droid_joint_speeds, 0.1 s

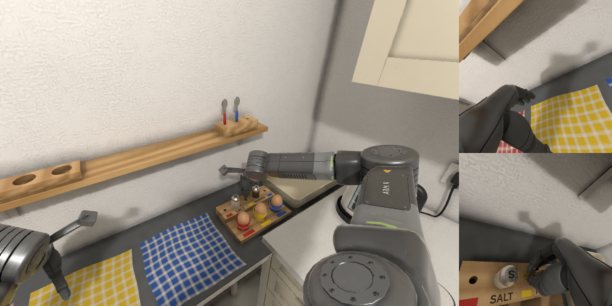R joints 59 89 -76 101 49 -58 73, 408 -574 70, 0 0 -100, 71 -71 0, 0, tips 15 38 124, 24 52 125, 6 53 125, -10 43 56, -22 42 51. L joints 53 3 -48 95 14 -103 50, 512 -17 135, 0 0 -100, -100 0 0, 96, tips 15 12 123, 21 -106 124, 4 -106 125, -13 -107 122, -28 -104 102. Torso joints 384. Base. Head -49 30. Camera 51 -72 599, 57 -65 -50, -75 -66 0

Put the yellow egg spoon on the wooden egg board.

[-0.01, 0.01, 0.00, 0.01, -0.01, 0.01, 0.01, 1.00, 0.001, -0.045, 0.005, 0.003, 0.042, 0.005, 0.003, 0.057, 0.006, 0.001, -0.008, 0.013, 0.000, -0.011, 0.011, 0.00, 0.00, 0.00, 0.00, 0.00, 0.00, 0.00, 0.00, 0.000, 0.000, 0.000, 0.000, 0.000, 0.000, 0.000, 0.000, 0.000, 0.000, 0.000, 0.000, 0.000, 0.000, 0.000, 0.000, 0.000, 0.000, 0.00, 0.00, 0.00]
